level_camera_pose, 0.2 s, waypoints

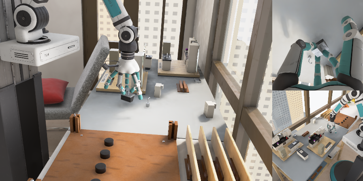R -26 457 1138, 0 100 0, 57 0 82, 28, tips 0 -22 146, 94 -30 142, 13 18 146, -13 18 146, -96 -31 142. Base. Camera 518, 1 37 93, 100 -4 0
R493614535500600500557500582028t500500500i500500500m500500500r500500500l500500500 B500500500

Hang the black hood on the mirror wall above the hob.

R492612536500600500554500584014t500504498i499500500m498497498r503496498l503501501
